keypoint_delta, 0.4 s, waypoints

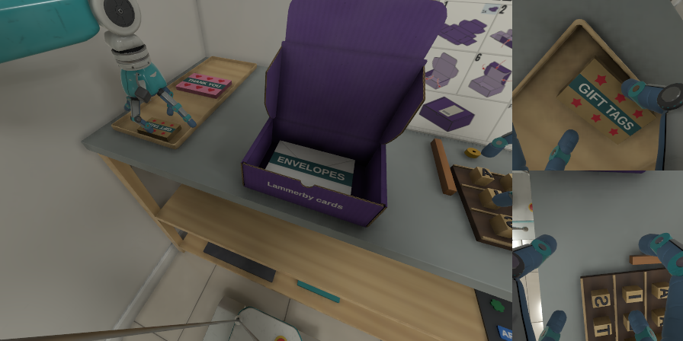R 343 204 150, -19 95 23, 91 9 40, 94, tips 0 -54 123, 54 0 123, 0 53 123, -54 0 123. L -232 286 411, 0 100 1, -37 1 -93, 58, tips 0 36 123, 95 0 109, 0 -35 123, -94 0 110. Base. Head 21 49. Camera 1126, 0 76 65, 100 0 0

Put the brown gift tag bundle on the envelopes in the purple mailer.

R500499499t500500500i500500499m500500500r500500500 L500524499499500498501500506t500501500i500500500m500499500r498500498 B499500501 E501500
